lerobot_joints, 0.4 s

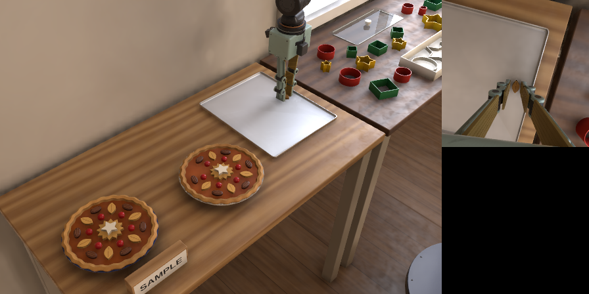R joints 76 51 97 0 33 9, 226 -796 29, 0 0 -100, -100 -8 0, 29. Torso joints 155. Camera 1292 67 998, -49 -55 -67, -74 67 -1
{"j1.pos": 76.1, "j2.pos": 50.6, "j3.pos": 97.0, "j4.pos": -0.1, "j5.pos": 32.6, "j6.pos": 9.2, "grip.pos": 17, "t1.pos": 154.9}

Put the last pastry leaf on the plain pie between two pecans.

{"j1.pos": 76.1, "j2.pos": 50.6, "j3.pos": 97.0, "j4.pos": -0.1, "j5.pos": 32.6, "j6.pos": 9.2, "grip.pos": 11, "t1.pos": 154.9}
